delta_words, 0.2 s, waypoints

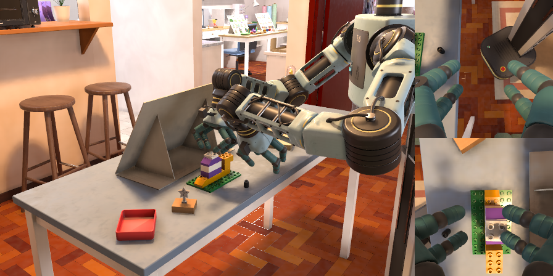R 8 444 1142, -22 94 -24, -77 -1 63, 38, tips 19 -27 111, 19 27 111, -19 28 112, -19 -28 112. L 148 402 978, 39 79 47, 77 0 -64, 58, tips 19 37 131, 19 -37 131, -19 -37 131, -19 37 131. Base. Camera 1353, 0 33 94, 100 1 0

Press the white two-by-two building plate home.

R left 6 up 12 away 5 tipnear 1 open 1t500500500i500500500m500500499r500500500 L right 0 ccw 1 open 1t500500500i500500500m500500500r500500500 B499500500
